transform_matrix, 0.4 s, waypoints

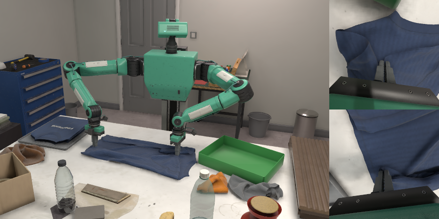R 476 -373 833, 6 -1 -100, 20 98 0, 3. L 456 128 833, 1 0 -100, 97 -25 1, 4. Base. Camera 2000 385 1687, -91 -20 -35, -22 98 2
right matrix: -0.979 0.197 0.056 0.476 0.196 0.980 -0.009 -0.373 -0.057 0.002 -0.998 0.833; gripper: 0.003
left matrix: 0.248 0.969 0.008 0.456 0.969 -0.248 0.000 0.128 0.002 0.008 -1.000 0.833; gripper: 0.004
base: 0.000 0.000 0.000

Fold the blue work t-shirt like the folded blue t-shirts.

right matrix: -0.978 0.201 0.055 0.473 0.201 0.980 -0.008 -0.380 -0.055 0.003 -0.998 0.833; gripper: 0.018
left matrix: 0.247 0.969 0.006 0.448 0.969 -0.247 0.000 0.130 0.002 0.006 -1.000 0.833; gripper: 0.018
